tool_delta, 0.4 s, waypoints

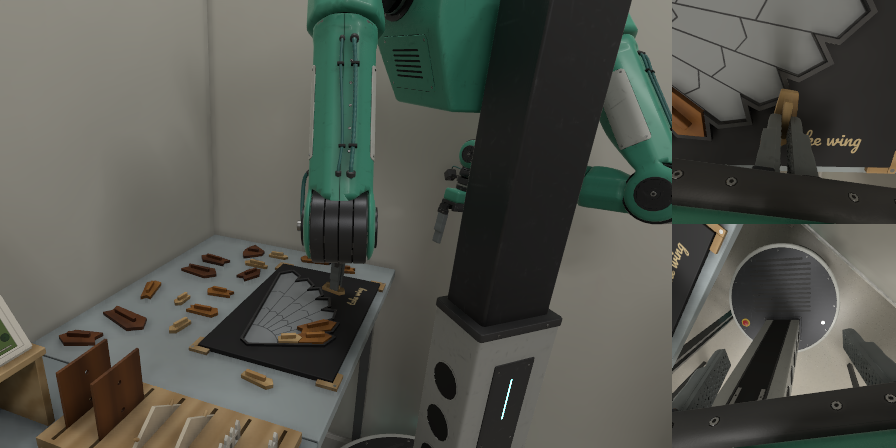R 322 382 996, -13 99 -8, 86 16 48, 110. L 33 496 935, -5 100 2, 44 0 90, 7. Base. Camera 561, 2 34 94, 100 -7 0

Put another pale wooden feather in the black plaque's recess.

R500500500 L511394501504500434498 B500500500
